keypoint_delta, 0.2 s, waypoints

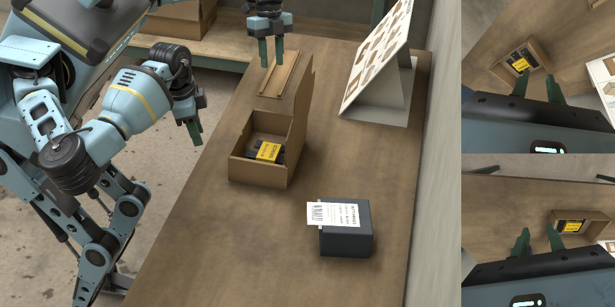R -75 933 1320, 25 97 5, -2 -5 100, 35. L 109 912 1623, 8 96 -28, 89 6 45, 35. Base. Camera 1119, 0 60 80, 100 0 0

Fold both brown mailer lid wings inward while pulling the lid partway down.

R541489479526496536487493527 L538495522488493460478493492 B500500500
